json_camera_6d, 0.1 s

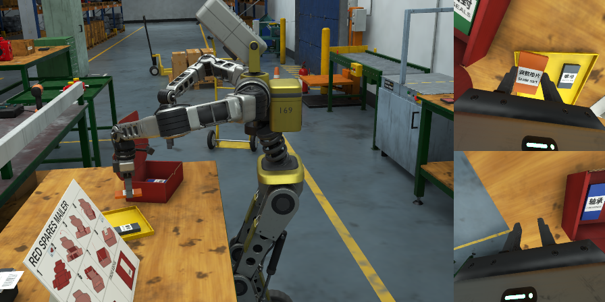R -241 -27 2046, 4 95 31, -6 31 -95, 34. L -333 137 1634, 3 95 31, 23 30 -93, 49. Base. Camera 1514, -3 -95 -31
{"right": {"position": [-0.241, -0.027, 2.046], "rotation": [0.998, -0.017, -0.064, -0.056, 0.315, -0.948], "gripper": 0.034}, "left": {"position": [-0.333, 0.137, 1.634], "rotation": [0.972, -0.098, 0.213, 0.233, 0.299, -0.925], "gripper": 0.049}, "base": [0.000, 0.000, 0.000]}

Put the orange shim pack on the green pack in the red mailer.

{"right": {"position": [-0.241, -0.027, 2.046], "rotation": [0.998, -0.017, -0.064, -0.055, 0.314, -0.948], "gripper": 0.034}, "left": {"position": [-0.309, 0.105, 1.680], "rotation": [0.994, -0.063, 0.085, 0.100, 0.309, -0.946], "gripper": 0.039}, "base": [0.000, 0.000, 0.000]}
